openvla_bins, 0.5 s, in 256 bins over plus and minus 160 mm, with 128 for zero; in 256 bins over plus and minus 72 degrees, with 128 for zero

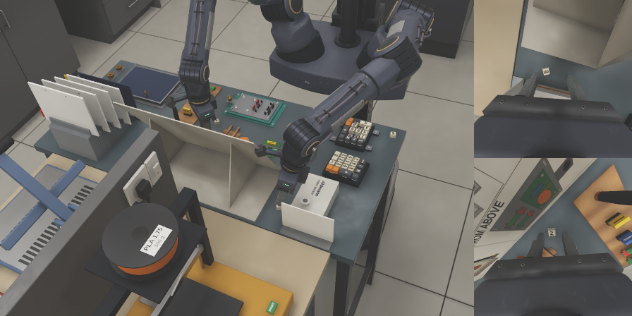R -97 -90 1566, 10 68 73, -40 -64 65, 36. L 123 90 1345, -12 62 78, 28 -73 62, 58. Camera 1106, -11 -68 -73

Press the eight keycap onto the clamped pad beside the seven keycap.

128 128 128 128 128 128 83 129 134 134 128 128 128 135
